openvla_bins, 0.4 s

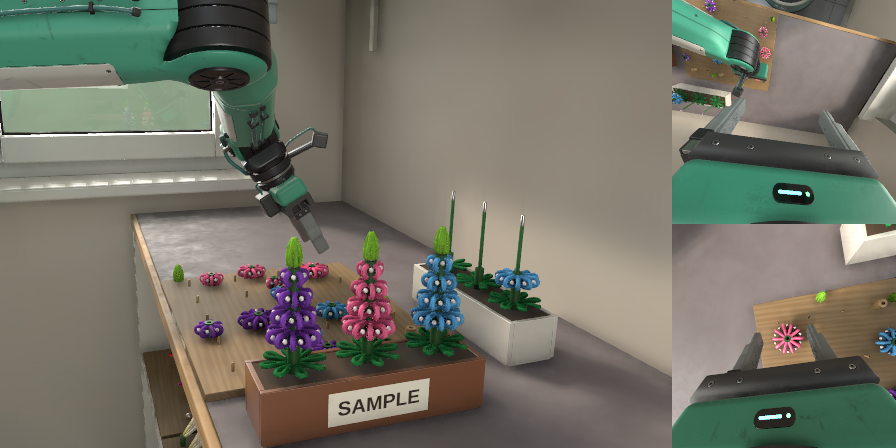R -39 25 1051, 45 80 39, 37 23 -90, 65. L -127 -343 1043, -2 97 25, -39 -24 89, 110. Base. Camera 358, 2 -97 -25

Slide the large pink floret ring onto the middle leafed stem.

128 142 130 128 128 128 150 128 128 128 128 128 128 255 128 128 128
